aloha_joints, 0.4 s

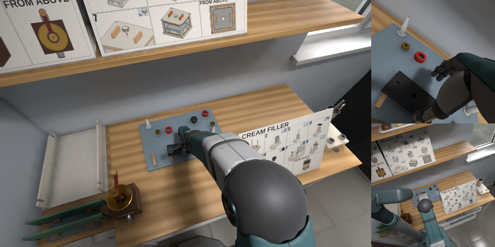R joints -87 44 99 0 8, 73 621 82, -9 1 -100, 17 99 0, 78, tips 15 0 125, 21 93 126, 4 93 125. Torso joints 706. Base. Head 72 54. Camera -37 242 787, 18 55 -81, 95 -31 0
[-1.518, 0.760, 1.736, -0.005, 0.147, 0.82, 0.015, 0.000, 0.125, 0.021, 0.093, 0.126, 0.004, 0.093, 0.125, 0.706, 0.000, 0.000, 0.000, 1.250, 0.948]

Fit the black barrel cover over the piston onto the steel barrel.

[-1.524, 0.772, 1.731, -0.012, 0.152, 0.80, 0.015, 0.002, 0.125, 0.021, 0.092, 0.126, 0.004, 0.091, 0.125, 0.705, 0.000, 0.000, 0.000, 1.248, 0.948]
